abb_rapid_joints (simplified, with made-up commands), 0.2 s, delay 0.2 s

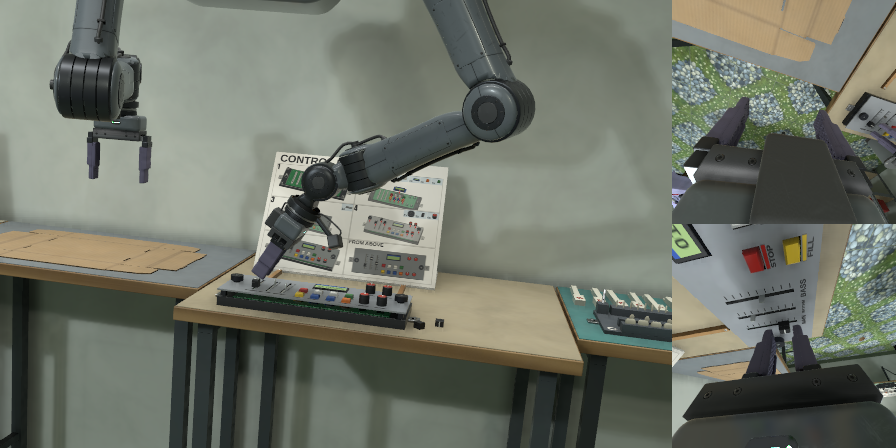R joints -12 34 -55 105 -22 -38 -1, 155 -26 71, 7 49 -87, -99 13 0, 26. L joints -30 -5 10 130 5 -100 -16, 253 300 215, 0 0 -100, 0 -100 0, 94. Torso joints 657. Base. Camera -1247 -235 401, 99 5 -16, 7 -99 8
T_ROB_R: MoveAbsJ [-12.4,34.2,-55.0,104.9,-22.2,-38.2,-0.5], v10, fine, tool0;
T_ROB_R: g_MoveTo 26.0;
T_ROB_L: MoveAbsJ [-29.5,-4.7,10.1,130.2,5.0,-100.4,-16.1], v10, fine, tool0;
T_ROB_L: g_MoveTo 94.0;
Set_torso [656.7];
Set_base [0.0,0.0,0.0];

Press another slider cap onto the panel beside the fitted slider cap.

T_ROB_R: MoveAbsJ [-8.5,43.6,-60.7,109.9,-21.0,-34.5,6.2], v200, fine, tool0;
